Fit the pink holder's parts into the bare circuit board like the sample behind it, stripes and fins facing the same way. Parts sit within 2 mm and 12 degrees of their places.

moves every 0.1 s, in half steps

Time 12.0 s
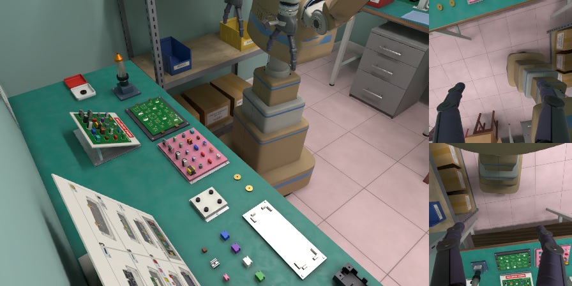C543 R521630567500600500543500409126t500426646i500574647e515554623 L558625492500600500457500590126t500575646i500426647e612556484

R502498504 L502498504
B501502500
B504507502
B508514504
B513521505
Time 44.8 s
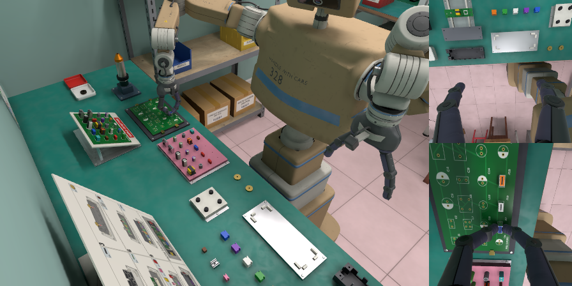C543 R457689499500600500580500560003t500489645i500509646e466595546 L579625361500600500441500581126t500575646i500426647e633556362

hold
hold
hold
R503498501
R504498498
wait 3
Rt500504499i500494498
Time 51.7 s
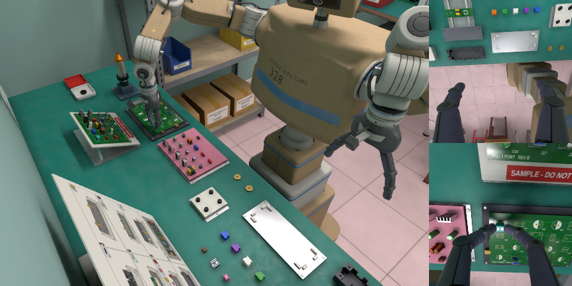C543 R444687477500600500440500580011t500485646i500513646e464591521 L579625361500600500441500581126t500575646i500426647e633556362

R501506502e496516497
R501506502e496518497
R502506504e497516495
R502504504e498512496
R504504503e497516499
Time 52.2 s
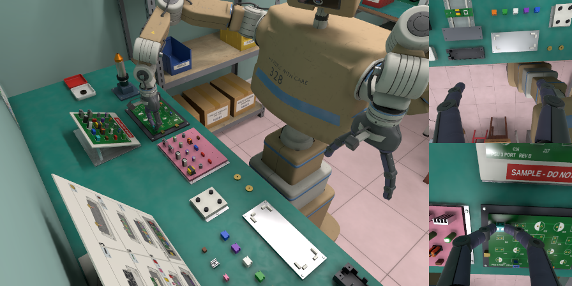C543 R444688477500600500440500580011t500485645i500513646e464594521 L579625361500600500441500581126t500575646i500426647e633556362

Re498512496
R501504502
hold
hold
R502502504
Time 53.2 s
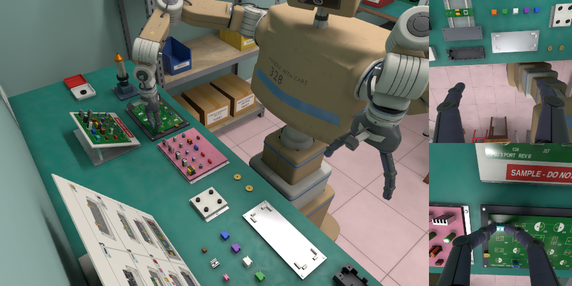C543 R444689477500600500440500580011t500485645i500513646e463595522 L579625361500600500441500581126t500575646i500426647e633556362

hold
hold
hold
Rt500504499i500494498
Rt500499500i500499500
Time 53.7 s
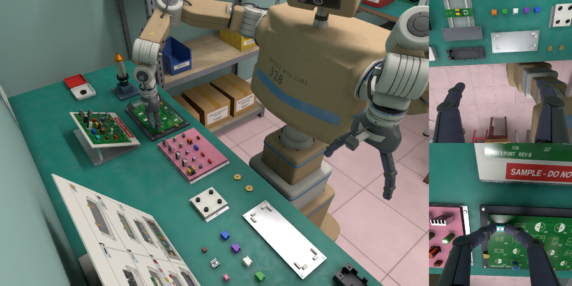C543 R444689477500600500440500580011t500485646i500513646e463595522 L579625361500600500441500581126t500575646i500426647e633556362

R503498501t500498500i500502500
Rt500496500i500504500
hold
Rt500499500i500503500
Ri500502500
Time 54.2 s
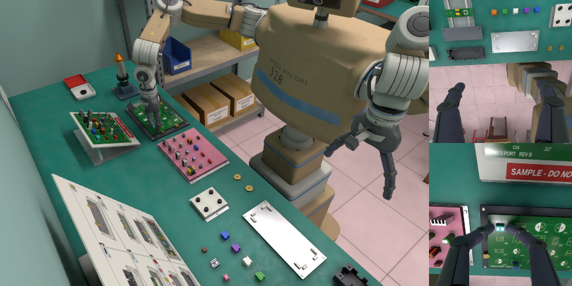C543 R444689477500600500440500580020t500481646i500518647e463595522 L579625361500600500441500581126t500575646i500426647e633556362

Rt500499500
Rt500499500i500501500
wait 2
R503486501
R508474498t500501500
R526464494
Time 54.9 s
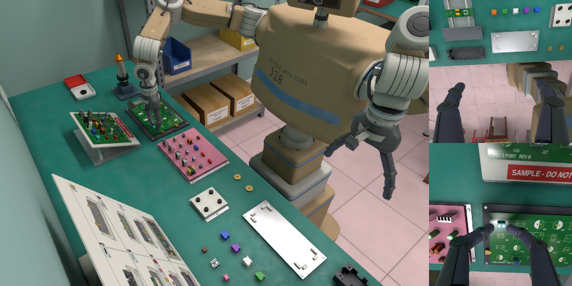C543 R445686476500600500440500580021t500481646i500519647e464594522 L579625361500600500441500581126t500575646i500426647e633556362

R546460489
R568466481
R586480475
R595490473
R600496473
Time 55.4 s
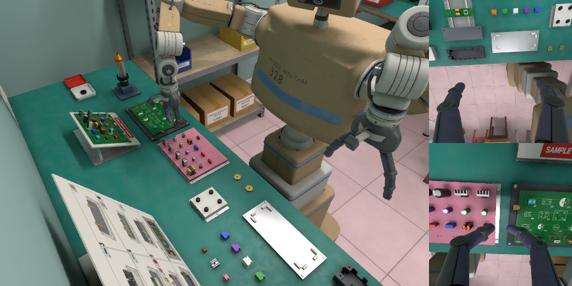C543 R463680471499600500440500580021t500481646i500519647e464590520 L579625361500600500441500581126t500575646i500426647e633556362

R598502474
R592506474501502497500e508498447
R578516479
R557524484
R532530492
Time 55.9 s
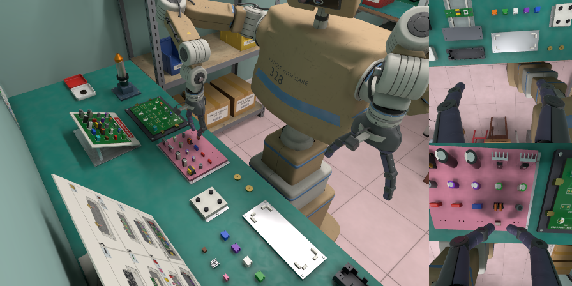C543 R486685464500600501441499580021t500481646i500519647e466591508 L579625361500600500441500581126t500575646i500426647e633556362

R513532498
R505524502
R502516504
hold
hold
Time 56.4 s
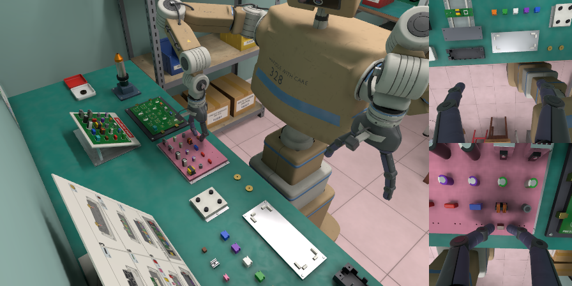C543 R487690464500600500441500580021t500481646i500519647e466595506 L579625361500600500441500581126t500575646i500426647e633556362

hold
R501498502
hold
Rt500504500i500495500
hold
Rt500505500i500495500
Rt500504500i500495500
Rt500504500i500495500
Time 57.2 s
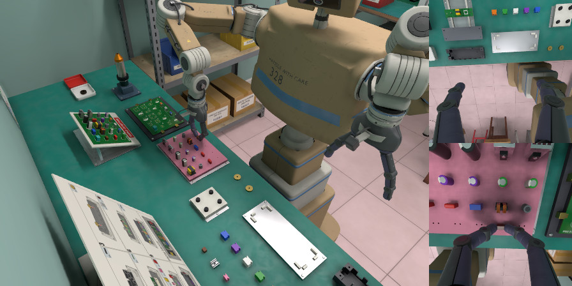C543 R487690464500600500441500580010t500486646i500514647e466595506 L579625361500600500441500581126t500575646i500426647e633556362

Rt500501499i500497498
Rt500504498i500492496
Rt500508496i500488494
R501492502i500488495
R501482502
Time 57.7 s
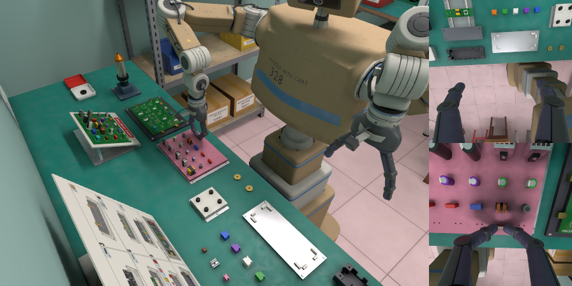C543 R487689464500600500441500580008t500487645i500512646e466595506 L579625361500600500441500581126t500575646i500426647e633556362

R495468504
R486456509
R468456517
R447466529e498472547
R426476539e500470555
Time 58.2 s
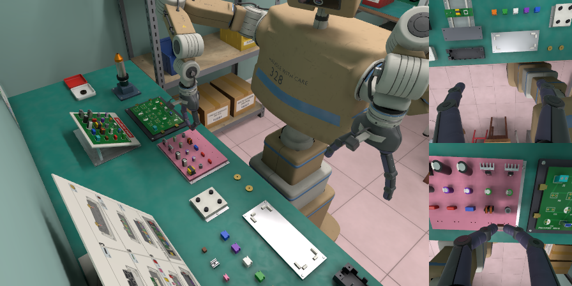C543 R480680467500600500441500580008t500487645i500512646e466589514 L579625361500600500441500581126t500575646i500426647e633556362

R415488545e499484554
R411496546e497498550
R411500546
R419504540
R438512532
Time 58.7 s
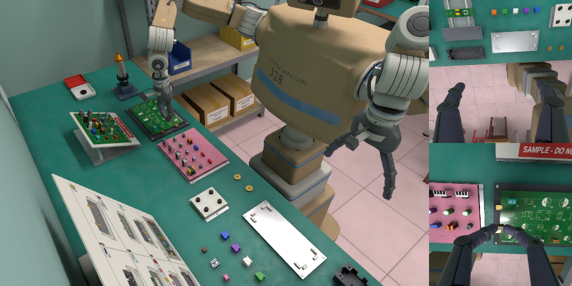C543 R455680479501600500441501580008t500487645i500512646e465588527 L579625361500600500441500581126t500575646i500426647e633556362

R460522523
R481526511
R495526504499500503500
R501518502
R503510501
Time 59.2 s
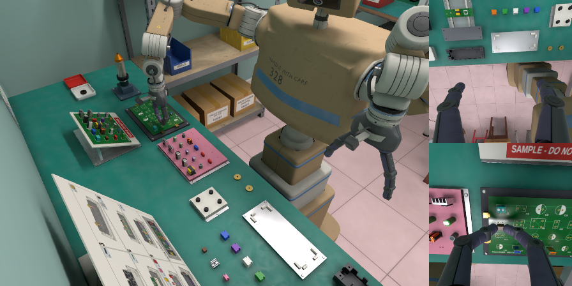C543 R451687482500600500441500580008t500487645i500512646e464592528 L579625361500600500441500581126t500575646i500426647e633556362

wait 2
R503498501
hold
R501500502
R501504502
R503506501
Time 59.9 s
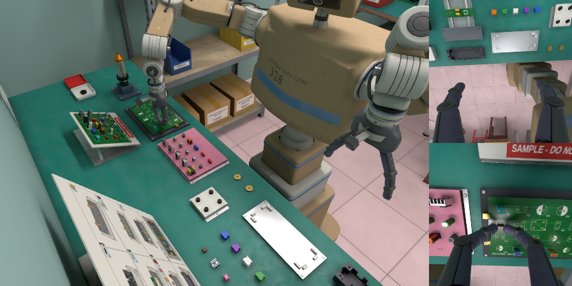C543 R450687482500600500441500580008t500487645i500512646e464592528 L579625361500600500441500581126t500575646i500426647e633556362

R503506501
R501506502
R501504502
R503502501
R503500501
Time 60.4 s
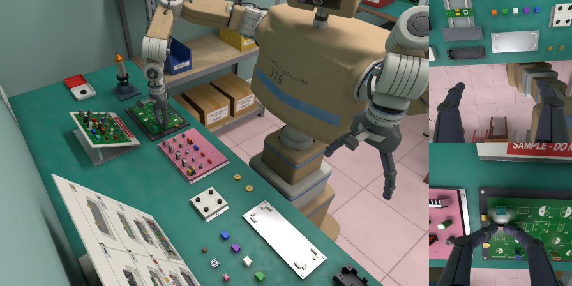C543 R450689482500600500441500580008t500487645i500512646e464594527 L579625361500600500441500581126t500575646i500426647e633556362

hold
hold
Rt500504498i500494498
Rt500501500i500499500
Rt500498500i500502500
Rt500497500i500503500
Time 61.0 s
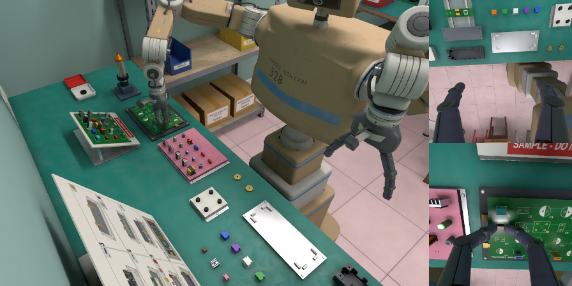C543 R451690482500600500441500580012t500486646i500514646e464594527 L579625361500600500441500581126t500575646i500426647e633556362

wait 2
Rt500499500i500502500
Rt500499500
R501492502t500499500
R503482501
R508470494500502500500t500498500i500502500
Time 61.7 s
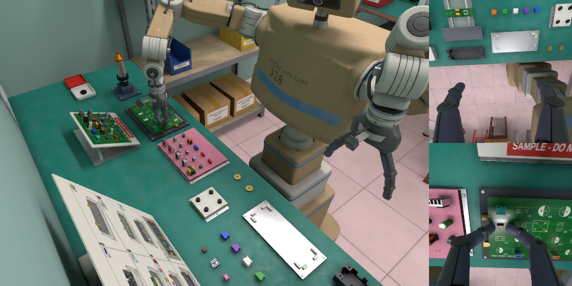C543 R451688481500600500441500580017t500483645i500517646e464593528 L579625361500600500441500581126t500575646i500426647e633556362

R516458482500506500500
R530458461500510500500
R545472441500516500500
R557484424502520499500
R564492419502522499500
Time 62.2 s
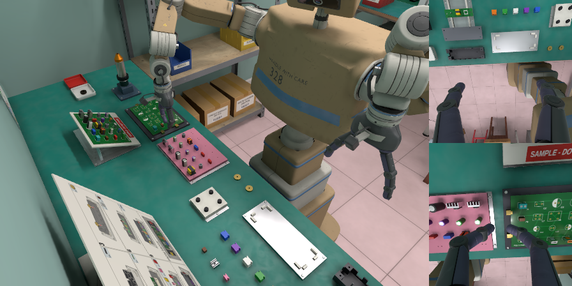C543 R459680469500600500450500587021t500481645i500518646e465589518 L579625361500600500441500581126t500575646i500426647e633556362

R565496414500524500500
R565498416498524501500
R565498416497524499500
R565498416499524498500e538494411
R565500414500524500500e547494407
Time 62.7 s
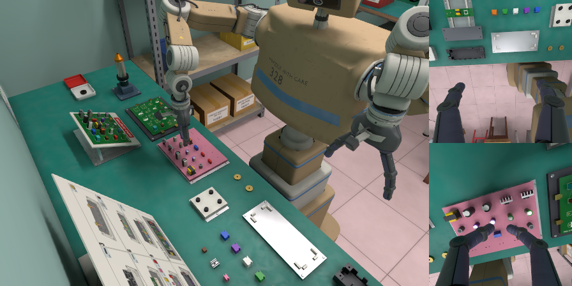C543 R477680445500600501471500596021t500481645i500519646e471589495 L579625361500600500441500581126t500575646i500426647e633556362

R563500417498524501500e548504415
R555510430497522499500
R541520445497516499500
R526526466500510500500
R515530484
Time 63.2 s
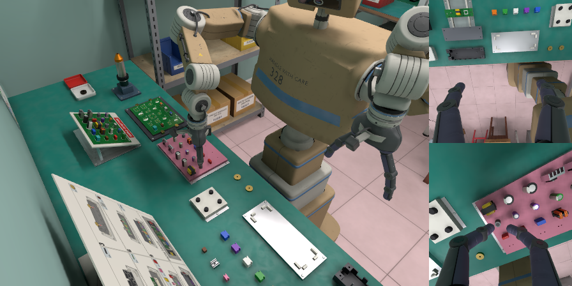C543 R489685428500600501488499599021t500481645i500519646e482593477 L579625361500600500441500581126t500575646i500426647e633556362

R505526497498502501500
R501520502
R500512504
hold
hold
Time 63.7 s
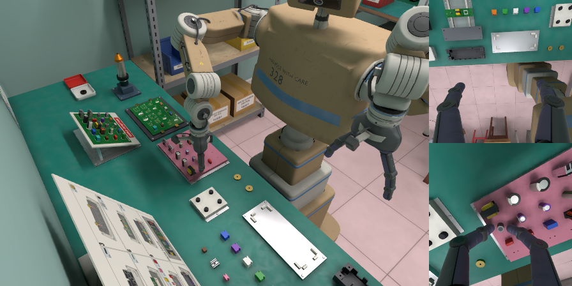C543 R490690427500600500489500599021t500481645i500519646e482597476 L579625361500600500441500581126t500575646i500426647e633556362

R501496502
hold
Rt500504500i500496500
hold
Ri500496500
Rt500504500i500496500
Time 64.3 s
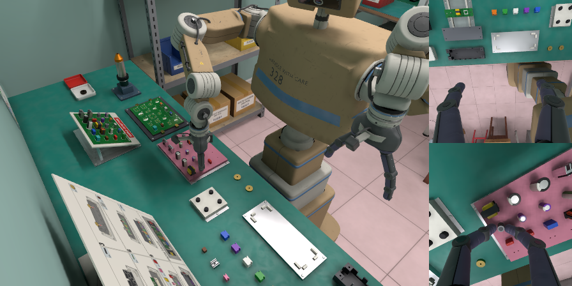C543 R490690427500600500489500599014t500485645i500515646e482597476 L579625361500600500441500581126t500575646i500426647e633556362

Ri500496500
Rt500504500i500495500
Rt500501500i500497499
Rt500504498i500492496
Rt500507496i500488494
hold
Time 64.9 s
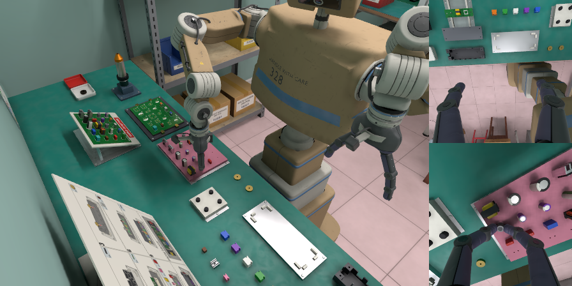C543 R490689427500600500489500599009t500487646i500512646e482597476 L579625361500600500441500581126t500575646i500426647e633556362

R500492504t500508497i500489496
R500482504
R497468508
R492456517
R481454535
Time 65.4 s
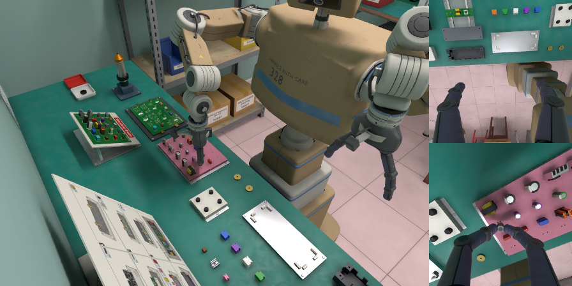C543 R489685428500600500488500599008t500487645i500512646e481593478 L579625361500600500441500581126t500575646i500426647e633556362

R466466558
R453478578
R443490595
R440496599
R438498602
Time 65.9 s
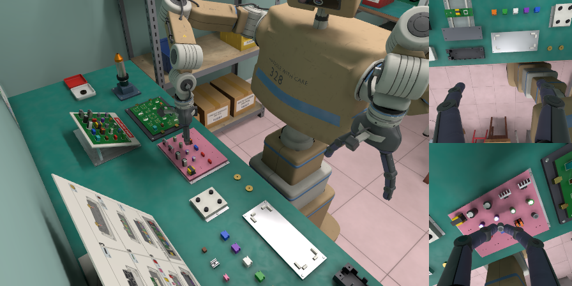C543 R476679449500600500489500599008t500487645i500512646e470589499 L579625361500600500441500581126t500575646i500426647e633556362

R440498602
R440498602
R440498602e488498592
R439498600e495498588
R440498599e501502586
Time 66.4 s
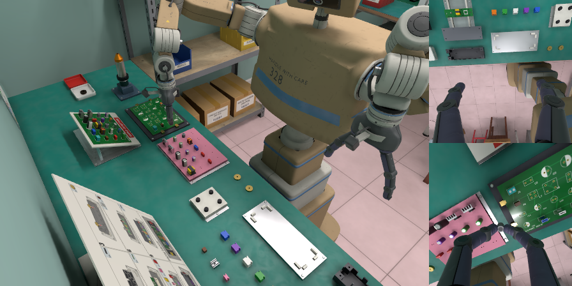C543 R459679476500600500488500599008t500487645i500512646e465588526 L579625361500600500441500581126t500575646i500426647e633556362

R440498602
R439498600
R439496600
R440498599
R443498595
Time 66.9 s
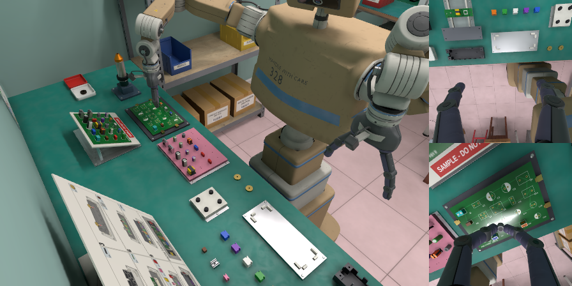C543 R444679500501600499489501599008t500487645i500512646e468591547 L579625361500600500441500581126t500575646i500426647e633556362

R451504583
R462512564
R474520543
R488524521
R496524506
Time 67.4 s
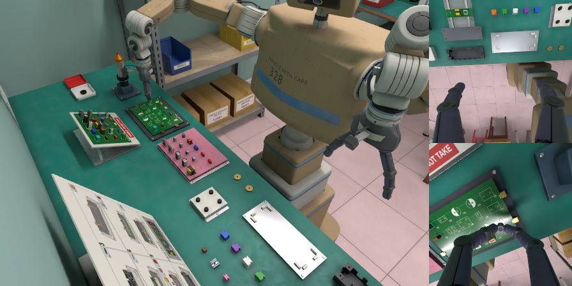C543 R433683518501600500489500599008t500487645i500512646e469595553 L579625361500600500441500581126t500575646i500426647e633556362

R503518501e497502493
R502508499
R502500499
L503498501
hold
hold
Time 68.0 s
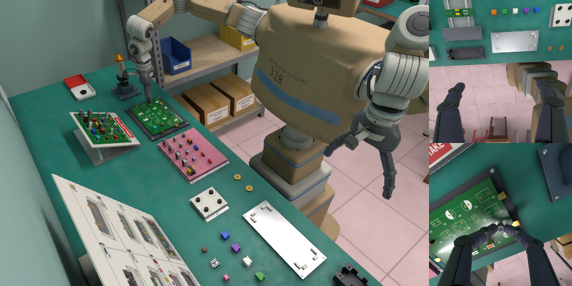C543 R433687519500600500489500599008t500487645i500512646e469596553 L579625361500600500441500581126t500575646i500426647e633556362

hold
hold
hold
R504496498
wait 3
R503500501
R503504501
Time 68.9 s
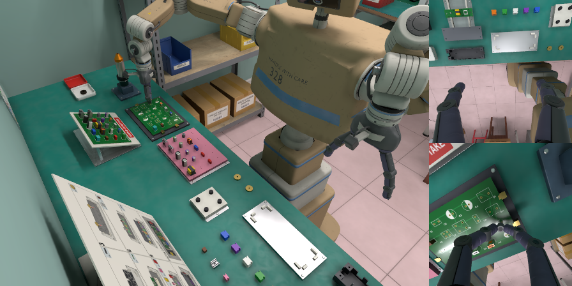C543 R433687518500600500489500599008t500487645i500512646e469596553 L579625361500600500441500581126t500575646i500426647e633556362

R504506503
R503506501
R503506501
R502504499
hold
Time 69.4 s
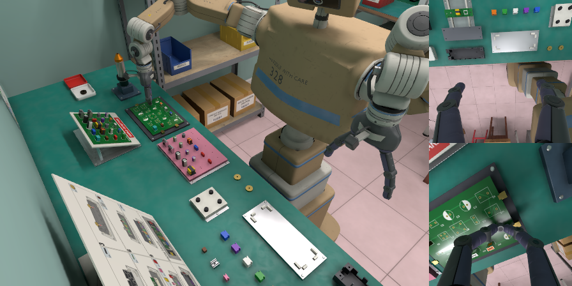C543 R433689518500600500489500599008t500488645i500512646e469596552 L579625361500600500441500581126t500575646i500426647e633556362

R503502501
hold
hold
Rt500506498i500491497
Rt500502499i500497499
Rt500499500i500501500
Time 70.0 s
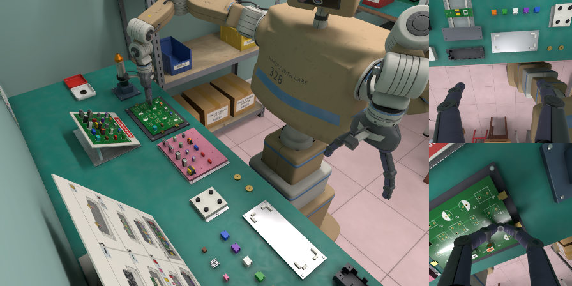C543 R433689518500600500489500599008t500487645i500512646e468597552 L579625361500600500441500581126t500575646i500426647e633556362

Rt500497500i500503500
Rt500497500i500503500
hold
Ri500502500
Rt500499500
Rt500499500
R503486501i500501500
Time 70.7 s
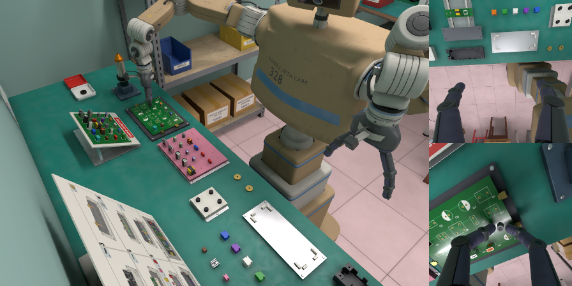C543 R433689518500600500489500599016t500483646i500516646e468597552 L579625361500600500441500581126t500575646i500426647e633556362

R502474499t500499500
R506462490
R516458477t500498500i500501500
R532464450
R545478428i500501500
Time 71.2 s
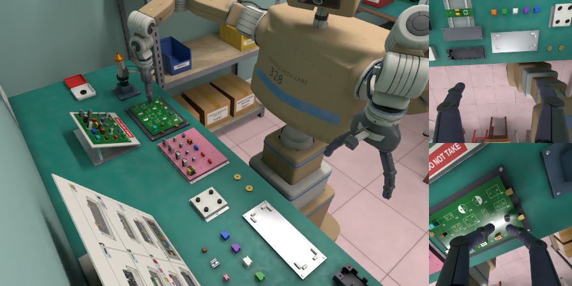C543 R435682515500600500489500599019t500481646i500517647e469593551 L579625361500600500441500581126t500575646i500426647e633556362

R557490409
R563496399
R566496396
R567496393
R565498394
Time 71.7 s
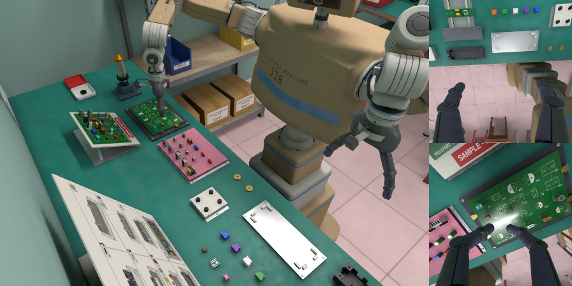C543 R450680489500600501489499599021t500481646i500518647e465591534 L579625361500600500441500581126t500575646i500426647e633556362

R565498394
R564498397e505492403
R564498397
R562500402
R561504405
